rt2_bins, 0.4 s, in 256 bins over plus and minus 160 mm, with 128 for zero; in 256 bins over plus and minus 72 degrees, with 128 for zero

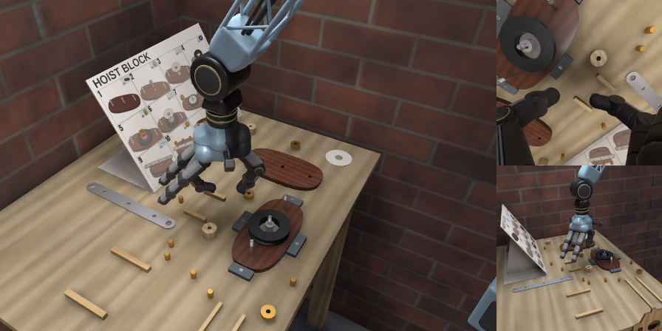R 677 226 88, 1 1 -100, 57 82 1, 43, tips 0 -42 167, 30 125 157, 0 25 160, -30 125 157. Camera 160 645 688, 56 -54 -63, -68 -73 2

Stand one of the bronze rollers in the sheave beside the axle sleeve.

0 146 136 122 128 128 144 215 128 136 125 128 128 128 128 127 128 128 128 128
